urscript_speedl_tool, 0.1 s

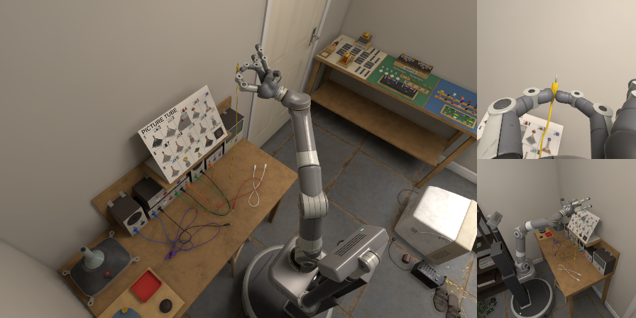R 53 690 946, -88 -25 40, 44 -14 89, 2, tips 0 -18 161, 30 126 156, 0 8 160, -30 126 155. Camera 1460, 6 81 59, 100 -7 0

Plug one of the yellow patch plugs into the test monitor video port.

speedl(in_tool([-0.033, 0.220, -0.021, -0.28, 0.01, -0.04]), a=5)
rq_move(255)
set_thumb([0.000, 0.000, 0.000])
set_index([0.000, 0.000, 0.000])
set_middle([0.000, 0.000, 0.000])
set_ring([0.000, 0.000, 0.000])
